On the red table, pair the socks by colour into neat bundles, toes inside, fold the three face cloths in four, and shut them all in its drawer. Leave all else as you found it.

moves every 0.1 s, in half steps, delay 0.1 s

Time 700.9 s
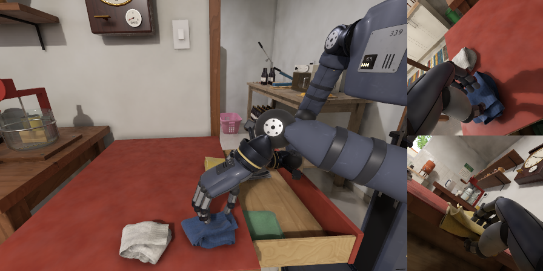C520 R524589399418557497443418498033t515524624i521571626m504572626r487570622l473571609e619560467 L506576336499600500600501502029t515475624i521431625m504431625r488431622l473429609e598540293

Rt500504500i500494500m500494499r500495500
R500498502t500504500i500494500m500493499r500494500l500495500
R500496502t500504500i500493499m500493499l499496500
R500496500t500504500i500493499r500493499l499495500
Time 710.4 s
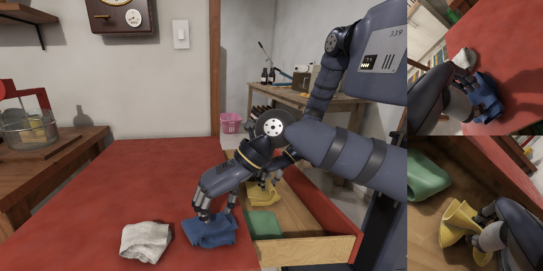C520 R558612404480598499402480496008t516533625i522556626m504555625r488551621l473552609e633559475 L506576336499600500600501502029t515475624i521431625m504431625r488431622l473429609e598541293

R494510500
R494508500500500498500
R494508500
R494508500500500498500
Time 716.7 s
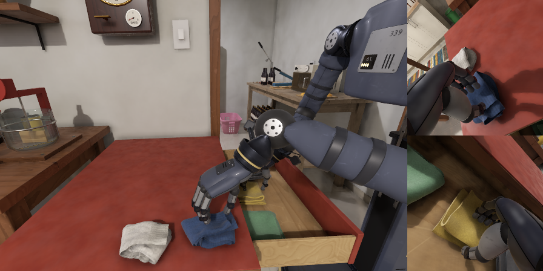C520 R547613406492600500400492496059t515510624i521584626m504583625r487584622l472586609e622559474 L505576336499600500600501502029t515475624i521431625m504431625r488431622l473429609e598540293

R510432514500500506500 L500506502
R505424524500500508500e501488534 L500504500
R503424532500500508500e499484542 L500504500
R503428536500500510500t500501500e503480544 L500504500
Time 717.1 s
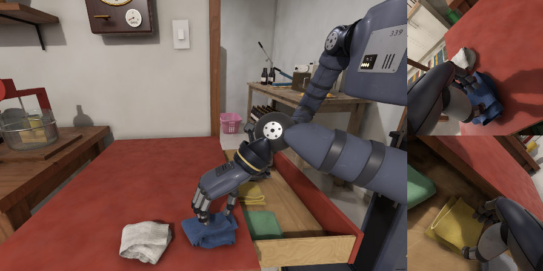C520 R549597410486599499401486496058t515510624i521583626m504583626r487584622l472586609e624556481 L505577336498600500600502502029t515475624i521431625m504431625r488431622l473429609e598541293

R505438540500500510500 L500506500
R505444546500498510500r500499500l500499500
R504450552500496508500t501505500i500498500m500498500 L500504500
R504452558500496508500t500503500i500497500m500497500r500497500l500497500 L500504500
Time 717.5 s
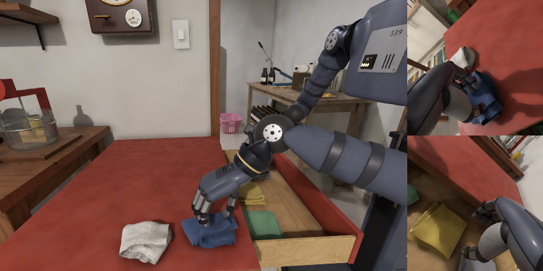C520 R550584419479598499402479495058t515511624i521583626m504583626r487583622l473585609e626550492 L505578336498600500600502502029t515475624i521431625m504431625r488431622l473429609e598541293

R504456564500496510500t500505500i500498500m500498500 L500506500
R502460572498494510500t500511499i500494499m500496499r500495500l500496500
R503464578498492510500t500501500i500499500m500499500l500497500 L500504500
R503468582500492510500t500506499i500496499m500496499r500495500l500496500e521400591 L500504500
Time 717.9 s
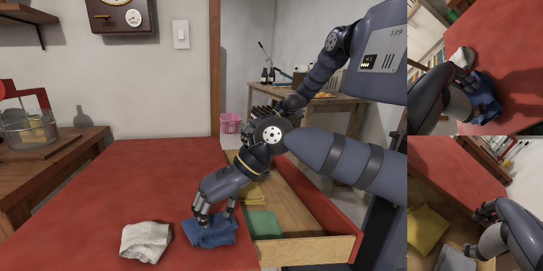C520 R550575434472596497404472491045t515519624i521578625m504579625r487579622l473581609e631537508 L505579336498600500600502502029t515475624i521431625m504431625r488431622l473429609e599541294

R503474578500492508500t500499500i500497500m500497500r500497500
R504482570500492506500t500503500i500497500m500499500r500497500l500497500 L500502500
R502490552500494506500t501509499i500495500m500498500
R501494532500496504500t500501500i500499500m500499500 L502502500
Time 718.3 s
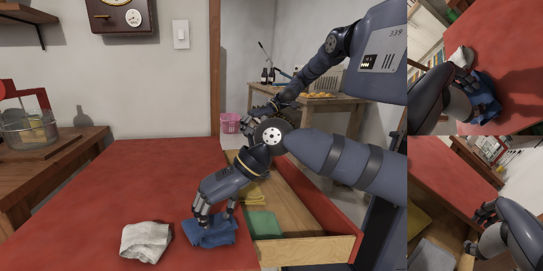C520 R551570449467594495407467486041t515520624i521575625m504577625r487575622l473578609e635517522 L505580336498600500600502502029t515475624i521431625m504431625r488431622l473429609e599542294

R499496516t500507499i500495499m500496499
Rt499494501i500501500m500498500
R500500500
Rt500494501
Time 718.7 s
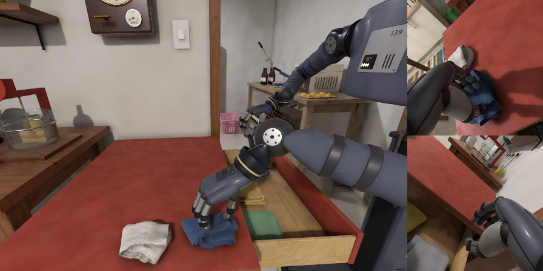C520 R551569452466594495407466485035t515523624i521572625m504574625r487575622l473577609e635513524 L505580336498600500600502502029t515475624i521431625m504431625r488431622l473429609e599542294

hold
L500502500
L500504500
L502502502
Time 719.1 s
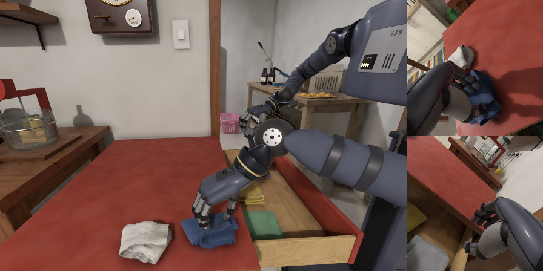C520 R551569452466594495407466485040t515520624i521574625m504574625r487575622l473577609e635514524 L505580336498600500600502502029t515475624i521431625m504431625r488431622l473429609e599542294

L504500504
L506500504
L508502506
L508502506
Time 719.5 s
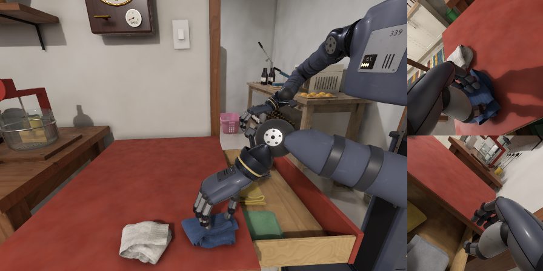C520 R551569452466594495407466485040t515520624i521574625m504574625r487575622l473577609e635514524 L506580337498600500600502502029t515475624i521431625m504431625r488431622l473429609e600542294

L508500508
L508500508
L508500510
L508502510
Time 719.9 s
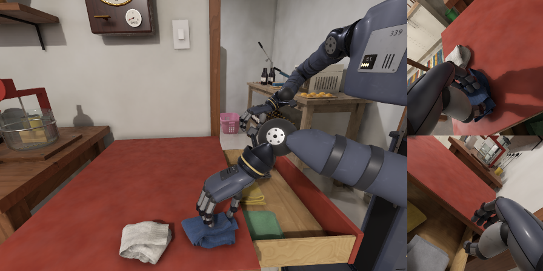C520 R551569452466594495407466485040t515520624i521574625m504574625r487575622l473577609e635514524 L508581339498600500600502502029t515475624i521431625m504431625r488431622l473429609e600543294

L508502512
L510500512
L510500514
L512502514
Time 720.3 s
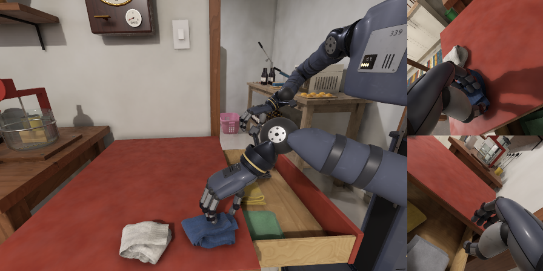C520 R551569452466594495407466485040t515520624i521574625m504574625r487575622l473577609e635514524 L510581341498600500600502502029t515475624i521431625m504431625r488431622l473429609e601544295

L512502514
L512500514
L511500516
L511500518
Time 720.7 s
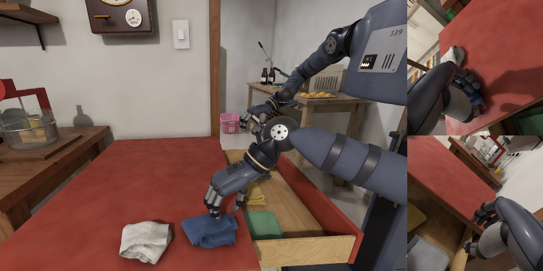C520 R551569452466594495407466485040t515520624i521574625m504574625r487575622l473577609e635514524 L512581344498600500600502502029t515475624i521431625m504431625r488431622l473429609e602545296

L513502518
L513502520498498500500
L515502523
L515502523
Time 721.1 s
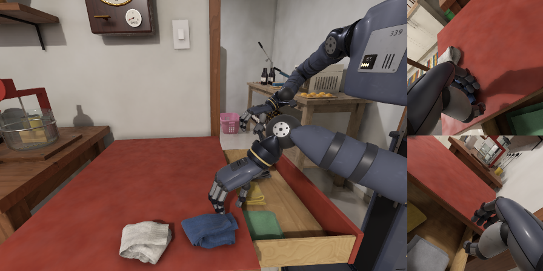C520 R551569452466594495407466485040t515520624i521574625m504574625r487575622l473577609e635514524 L515581349498600499600502503029t515475624i521431625m504431625r488431622l473429609e602547299

L515506521
L513504520
L511504520
L508502514502498500500
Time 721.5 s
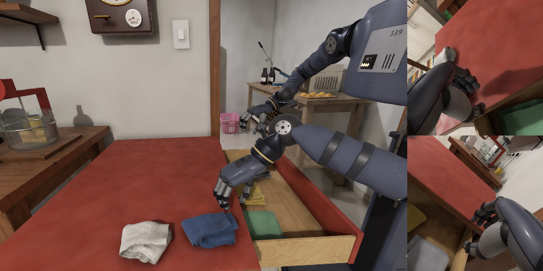C520 R551569452466594495407466485040t515520624i521574625m504574625r487575622l473577609e635514524 L518582353498600499600502503029t515475624i521431625m504431625r488431622l473429609e603548300

L506504508
hold
hold
L500500500
hold
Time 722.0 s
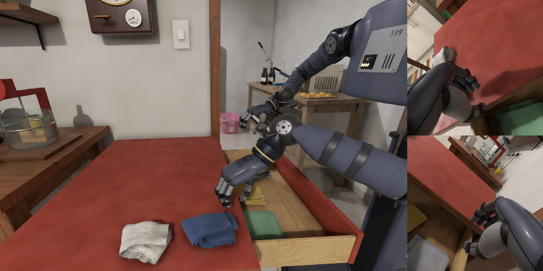C520 R551569452466594495407466485040t515520624i521574625m504574625r487575622l473577609e635514524 L519583354498600500600502504029t515475624i521431625m504431625r488431622l473429609e604549301

L500498500
L500494500
L500486498
L498478498498500498500
L496470496
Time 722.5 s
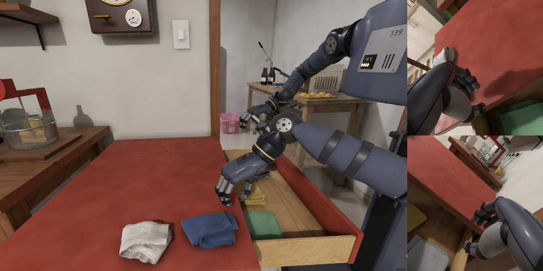C520 R551569452466594495407466485040t515520624i521574625m504574625r487575622l473577609e635514524 L519580354499600499600501504029t515475624i521431625m504431625r488431622l473429609e603548301

L488474490500502500500
L481482479
L475488467
L469490461500502500500
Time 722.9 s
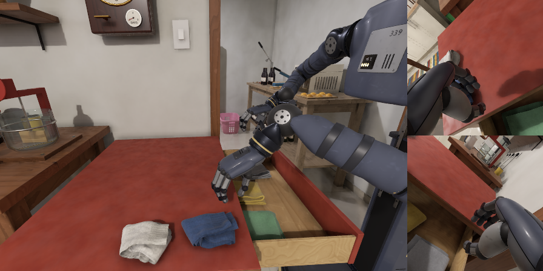C520 R551569452466594495407466485040t515520624i521574625m504574625r487575622l473577609e635514524 L515576350499600499600501503029t515475624i521431625m504431625r488431622l473429609e600546299

L465494457
L465498457
L463500455
L465504457
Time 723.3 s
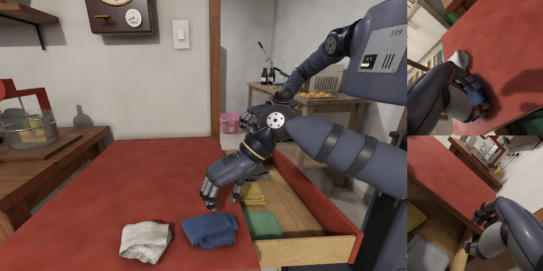C520 R551569452466594495407466485040t515520624i521574625m504574625r487575622l473577609e635514524 L508575341499600499600501502029t515475624i521431625m504431625r488431622l473429609e598543296

L471508463
L477512471
L487520482
L496528492
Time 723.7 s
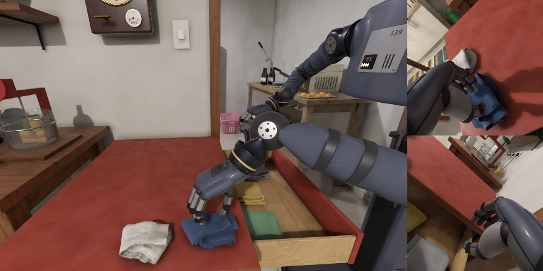C520 R551569452466594495407466485040t515520624i521574625m504574625r487575622l473577609e635514524 L502578335499600499600501502029t515475624i521431625m504431625r488431622l473429609e597541295

L500526498
L500518500
L500510500
hold
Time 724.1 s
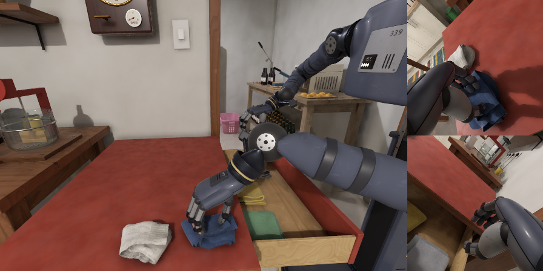C520 R551569452466594495407466485040t515520624i521574625m504574625r487575622l473577609e635514524 L502582334499600499600501502029t515475624i521431625m504431625r488431622l473429609e598542296

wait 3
L500502500
L500504500t500500501
hold
L500504500
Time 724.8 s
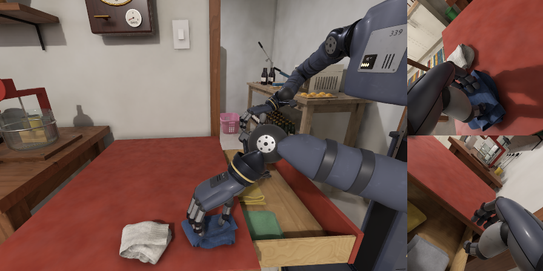C520 R551569452466594495407466485040t515520624i521574625m504574625r487575622l473577609e635514524 L502582334499600499600501502029t515475625i521431625m504432625r488431622l473429609e598543296

hold
L500504500m499500501
hold
hold
L500504500m500499500
Lt500501499
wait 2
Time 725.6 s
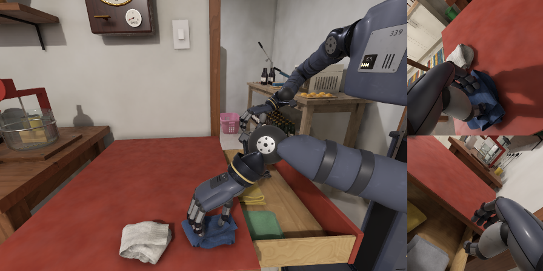C520 R551569452466594495407466485040t515520624i521574625m504574625r487575622l473577609e635514524 L502583334499600499600501502029t515475624i521431625m504432625r488431622l473429609e598543296

L500504500m501498501
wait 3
L502504502
L504504504t501500501
L508504510m499499500
L511504516t501501501
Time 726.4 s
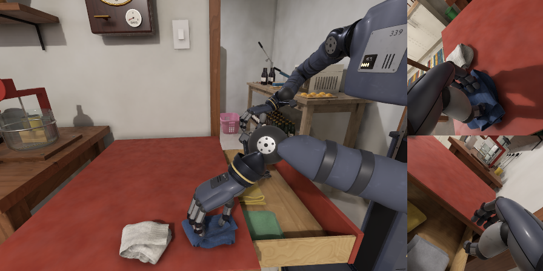C520 R551569452466594495407466485040t515520624i521574625m504574625r487575622l473577609e635514524 L503583335498600499600502503029t515475624i521431625m504431626r488431622l473429609e598543296

L513504522
L515504525
L517504525
L517504525
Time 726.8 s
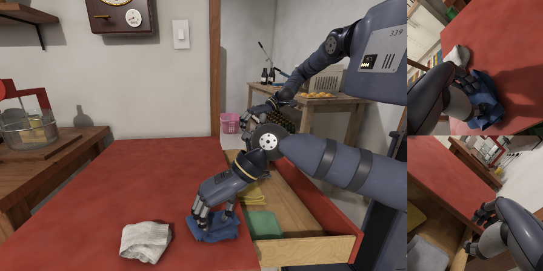C520 R551569452466594495407466485040t515520624i521574625m504574625r487575622l473577609e635514524 L506583339498600499600502502028t515474625i521431625m504431625r488431622l473429609e599545298

L517504523t501502500
L519504523
L517504525i501501500m501499501
L517504525502502500500
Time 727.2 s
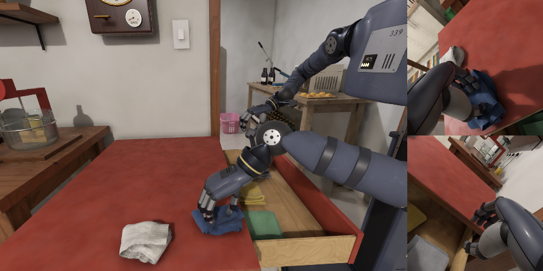C520 R551569452466594495407466485040t515520624i521574625m504574625r487575622l473577609e635514524 L509583344498600499600502503029t515475624i521431625m504431625r488431622l473429609e601546299

L517502525
L517504525
L517504525m500500501
L517504523i499500500m499500500
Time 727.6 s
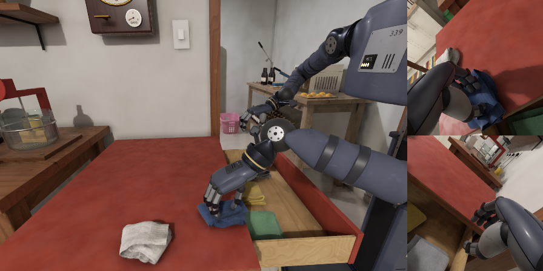C520 R551569452466594495407466485040t515520624i521574625m504574625r487575622l473577609e635514524 L512583349498600500600502502029t515475624i522432625m504431626r488431622l473429609e602548301

L515506521
L513506518
L512504514
L508504510m501500500
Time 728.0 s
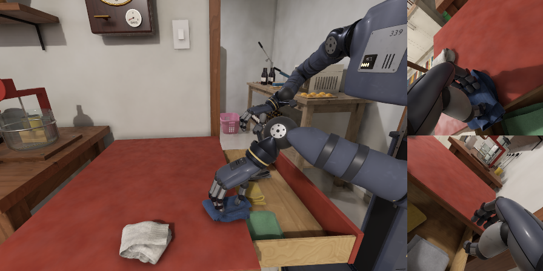C520 R551569452466594495407466485040t515520624i521574625m504574625r487575622l473577609e635514524 L515583353498600500600502502029t515475624i521432625m503431625r488431622l473429609e603549302

hold
hold
hold
L502496502m500499500
L502488502t501503501i501498500m500498500r500499500l500498500
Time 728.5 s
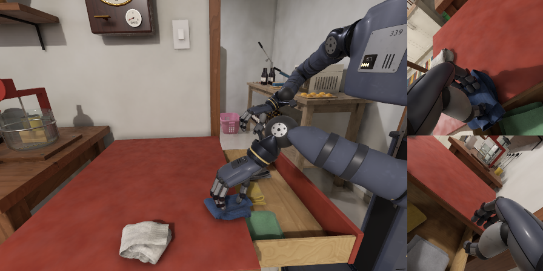C520 R551569452466594495407466485040t515520624i521574625m504574625r487575622l473577609e635514524 L516583353498600500600502502029t515475624i521432625m504432625r488431622l473429609e603549303

L504476502500498502500m500497500
L506466500500498504500t501505500i500496500m500495500r500496500l500496500
L516468501500500512500t500502499m500497500r500497500
L526476503499500520500t499502499i500497500m500498500r500497500l500497500
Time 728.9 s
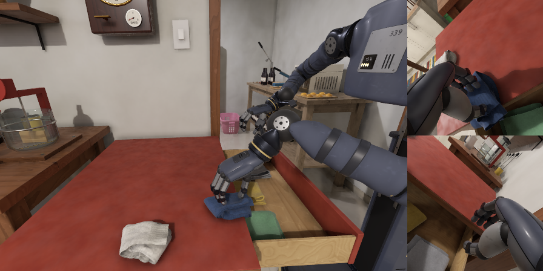C520 R551569452466594495407466485040t515520624i521574625m504574625r487575622l473577609e635514524 L517578354496600500600504503036t516479625i521429625m504428625r488428622l473426609e604549302

L536484505499500528500t499502500i500497500m500498500r500497500l500497500
L540486505499500534500t499504500i500496500m500496500r500496500l500496500
L542492505499500536500i500496500r500496500l500496500
L540496505499500536500t500503500i500497500m500497500r500496500l500497500
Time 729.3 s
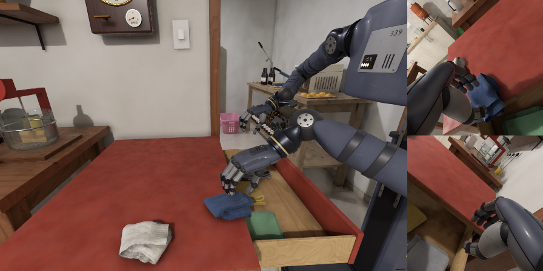C520 R551569452466594495407466485040t515520624i521574625m504574625r487575622l473577609e635514524 L524574355474597500597526502043t515482624i521425625m504424625r487424622l472422610e617552298

L536502505499500534500t500503500i500497500m500497500r500496500l500497500
L534506505499498532500t500504500i500497500m500497500l500497500e564510496
L532512505499498530500t500504500i500496500m500496500r500497500l500496500
L530516505499498530500r500497500
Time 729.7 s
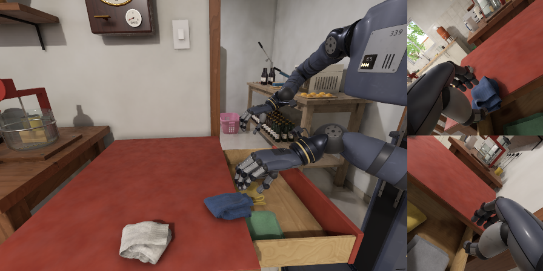C520 R551569452466594495407466485040t515520624i521574625m504574625r487575622l473577609e635514524 L530574356452588499587548503050t515486624i521421625m504421625r487420622l472418610e631554297

R500500500 L528518505499498532500t500503500i500496500m500496500r500496500l500497500
L524520505497498532500t500503500m500497500l500497500
L514524502497500530500t500504500i500497500m500497500r500497500l500497500
L508528502499500530500t500504500i500497500m500497500r500497500l500497500
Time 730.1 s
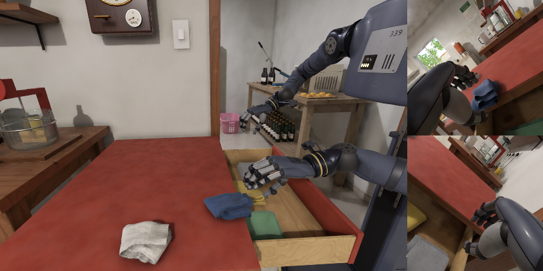C520 R551569452466594495407466485040t515520624i521574625m504574625r487575622l473577609e635514524 L535577356433574497574567503058t515489624i521417625m504416625r487416622l472413610e643556301

L504536502499500528500
L502538502499500524500
L502528502499500518500
L500516500500500512500
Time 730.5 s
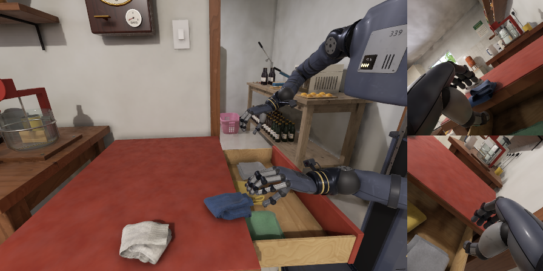C520 R551569452466594495407466485040t515520624i521574625m504574625r487575622l473577609e635514524 L536584357421561497561579503064t515493624i521414625m504414625r487414622l472411609e645557304

L500508500
hold
hold
L496498498
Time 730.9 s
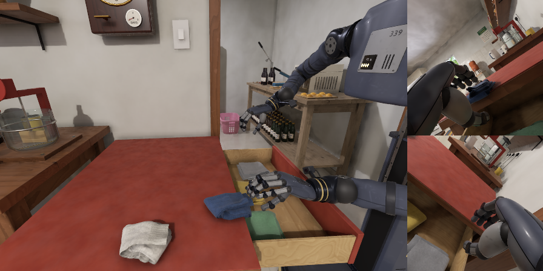C520 R551569452466594495407466485040t515520624i521574625m504574625r487575622l473577609e635514524 L536585357418558497558582503064t515493624i521414625m504414625r487413622l472411609e645557304

L492496498
L486494498
L480492495498500502500
L474494495
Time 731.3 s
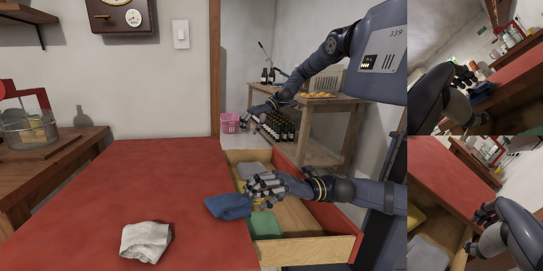C520 R551569452466594495407466485040t515520624i521574625m504574625r487575622l473577609e635514524 L533585357418558497558582503064t515493624i521414625m504414625r487413622l472411609e644558304

L468498495
L466502495
L470506495
L480516497
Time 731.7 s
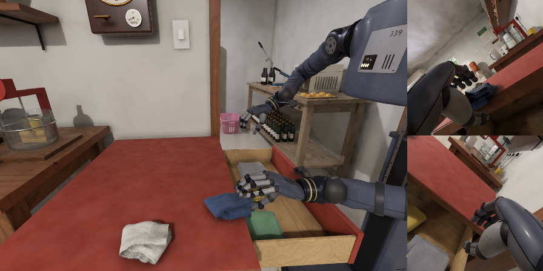C520 R551569452466594495407466485040t515520624i521574625m504574625r487575622l473577609e635514524 L526585355418557496557582502064t515493624i521414625m504414625r487413622l472411609e638558305

L488524500
L496528500
L498524500
L500518500
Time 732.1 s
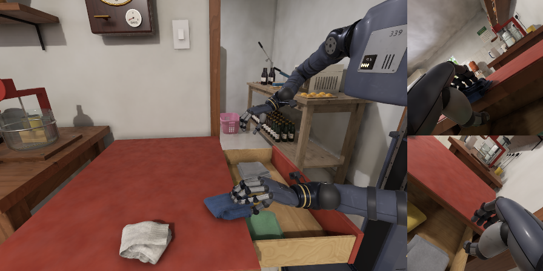C520 R551569452466594495407466485040t515520624i521574625m504574625r487575622l473577609e635514524 L524589355418557496557582502064t515493624i521414625m504414625r487413622l472411609e636559306

L500510500
L502506500
hold
hold
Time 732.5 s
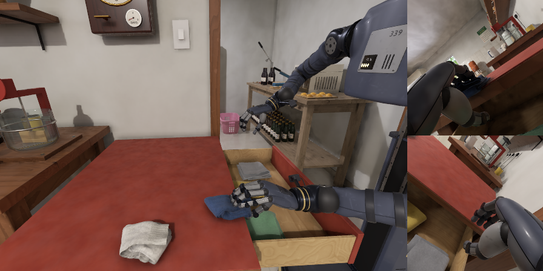C520 R551569452466594495407466485040t515520624i521574625m504574625r487575622l473577609e635514524 L525591355418557496557582502064t515493624i521414625m504413625r487413622l472411609e636559307

hold
L500498500502500500500t500497500i500501500r500506500l500506500
Lt501491500i500504500m500502500
L500496500t500495500i500505500m500505500r500504500l500503499
L502496500t500495500i500505500r500504500l500503499
L502496500i500505500m500505500
